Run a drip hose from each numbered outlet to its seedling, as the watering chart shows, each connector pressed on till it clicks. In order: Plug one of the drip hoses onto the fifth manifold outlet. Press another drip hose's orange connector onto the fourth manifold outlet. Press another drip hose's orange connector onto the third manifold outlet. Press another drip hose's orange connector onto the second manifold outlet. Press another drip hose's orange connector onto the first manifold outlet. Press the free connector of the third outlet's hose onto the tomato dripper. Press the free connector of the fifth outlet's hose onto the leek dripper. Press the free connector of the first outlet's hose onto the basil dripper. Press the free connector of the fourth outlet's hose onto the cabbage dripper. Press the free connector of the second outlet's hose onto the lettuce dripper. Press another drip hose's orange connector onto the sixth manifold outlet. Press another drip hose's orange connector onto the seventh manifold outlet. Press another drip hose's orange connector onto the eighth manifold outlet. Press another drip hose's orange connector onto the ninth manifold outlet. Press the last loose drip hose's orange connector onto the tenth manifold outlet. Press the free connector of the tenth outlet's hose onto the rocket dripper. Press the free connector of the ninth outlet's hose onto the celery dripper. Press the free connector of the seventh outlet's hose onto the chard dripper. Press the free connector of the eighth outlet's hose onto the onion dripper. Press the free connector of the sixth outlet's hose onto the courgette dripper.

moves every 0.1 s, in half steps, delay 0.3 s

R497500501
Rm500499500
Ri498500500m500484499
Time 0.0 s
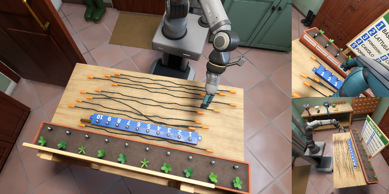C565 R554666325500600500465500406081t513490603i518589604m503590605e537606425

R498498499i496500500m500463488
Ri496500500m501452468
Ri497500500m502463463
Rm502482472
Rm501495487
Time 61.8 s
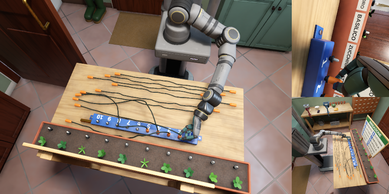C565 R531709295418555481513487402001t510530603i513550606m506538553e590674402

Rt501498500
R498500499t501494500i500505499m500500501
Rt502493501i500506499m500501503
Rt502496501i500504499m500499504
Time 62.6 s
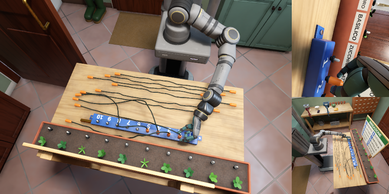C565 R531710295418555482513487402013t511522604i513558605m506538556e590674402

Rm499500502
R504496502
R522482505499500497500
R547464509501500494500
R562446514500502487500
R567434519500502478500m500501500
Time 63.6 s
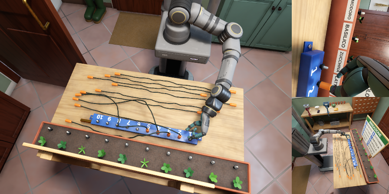C565 R540702297422560482512486402012t512522604i513557605m505536562e593670406

R513446540501506454500
R507456544501504454500
R500470543500504455500
R495482545500506455500
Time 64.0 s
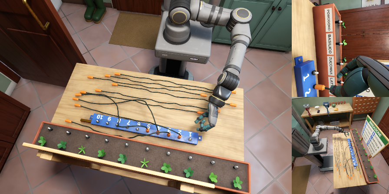C565 R548691303439578485505485401012t512522604i513557605m505537562e597653410

R492494543501506454500
R490504542503506454500
R492512538503504454500
R492520537501504454500
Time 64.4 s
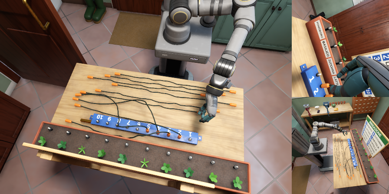C565 R549685311461591486499484401012t512522604i513557605m505537562e596637415

R494526533501504454500
R493530530501506454500
R497536528501506454500
R497540528501504454500
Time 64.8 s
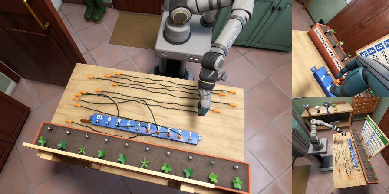C565 R549687318487598488492487401012t512522604i513557605m505537562e592625415

R498546526500504455500
R496550525500504455500e480500452
R496558525501506454500e479512440
R495564522501506454500e477522430
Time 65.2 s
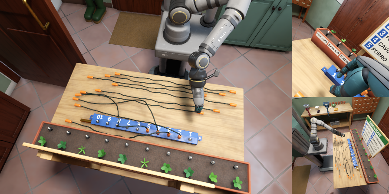C565 R550693323515598489485491402012t512522604i513557605m505537562e587619411

R494572517500504455500e475536417
R494574512500504460500e471546416
R495554506501504471500
R496528503501502485500
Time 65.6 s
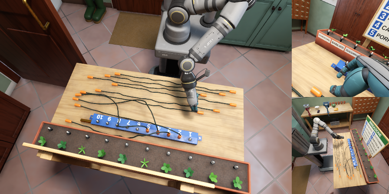C565 R551703327540591488481496402012t512522604i513557605m505537562e584620402

hold
hold
hold
R513510496
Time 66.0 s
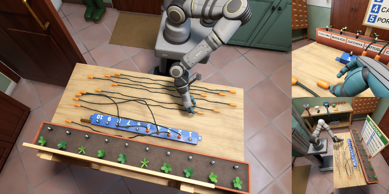C565 R551712329556582487478500402012t512522604i513557605m505537562e580626391

R527520491
R532528490
R527530491
R516532495e512522499
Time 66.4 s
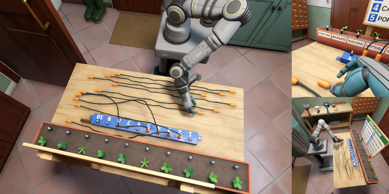C565 R552713328556582487478500402012t512522604i513557605m505537562e580626391

R508530497e509526496
R503520499
R500510500
hold
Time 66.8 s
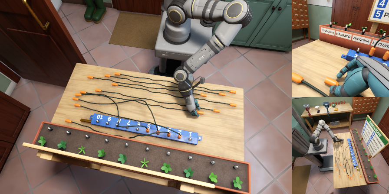C565 R556719327556582488478500402012t512522604i513557605m505537562e581629391

hold
R500500500t500502500i500497500
R501498498t500504500i500495500
Ri500494500
Rt499504500i500494500
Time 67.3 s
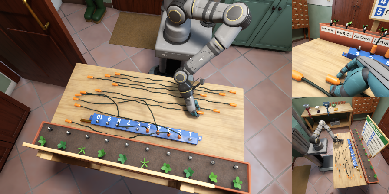C565 R557721327556582488478500402012t513522604i513557606m505537562e582631390

Rt499504500i500494500
R498494499t500501500i500498500
R499472502500500504500t501508498i502491497m500500499
R498446499499498511500t502516494i503484493m500500497e505458534
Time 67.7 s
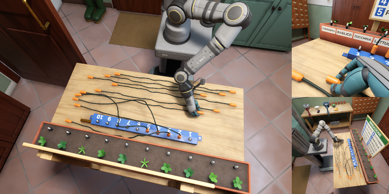C565 R557720327556582488478500402005t513526605i513551606m505537562e582631390

R498426495498494521500t503522491i504479490e509446552
R497418487495490531500i503481491m500500497e511448562
R496424482496488538500t503522491i504481491m500500497e513456563
R495432479496488543500e513468558
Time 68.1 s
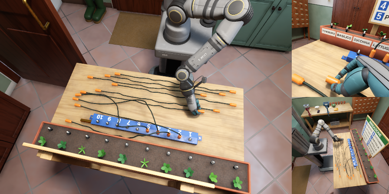C565 R557715327553584488479499402003t513527604i514548605m505537560e582628393

R494440477495488545500m500500497e512480551
R492444476495488545500e513486545
R492448476495488545500e511494539
R491448473495486545500i504480491m500500498e512498533
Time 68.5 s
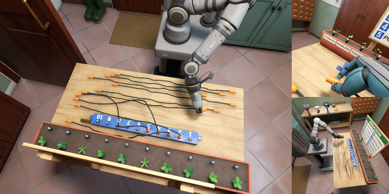C565 R556703324534593489487493401002t513528604i513548605m505537557e584620403

R490452470495486545500
R491456469493488544500
R490462468493488544500m500501498
R489466465495488545500
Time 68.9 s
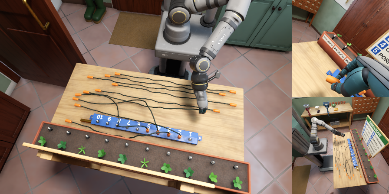C565 R554694320509599487497488401002t513528604i513548605m505537555e586618410

R486474461495488545500e517532497
R483482458495488545500e519540489
R483490455495488545500e518546482
R482496452495486545500e515546476
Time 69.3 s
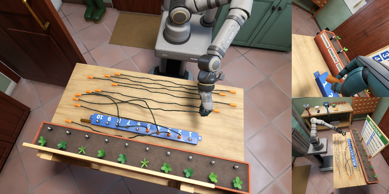C565 R551687314484597484508485401003t513528604i513548605m505538553e588620413

R481504450496486543500e512550472
R481510450494486542500
R481518454493488544500
R482526457493488544500
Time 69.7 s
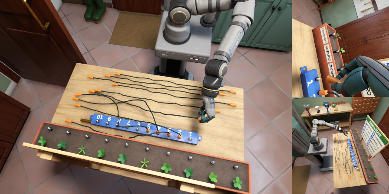C565 R548685306460589479520486403003t513528604i513548605m505538553e591627410

R484538460495488545500
R485548463496488543500
R490564472496488538500e506590485
R491568482496490529500e507592495
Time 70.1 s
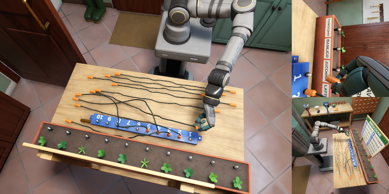C565 R544688298440575473530490405003t513528604i513548605m505538553e593636405

R494552490497494519500
R496526495
hold
hold
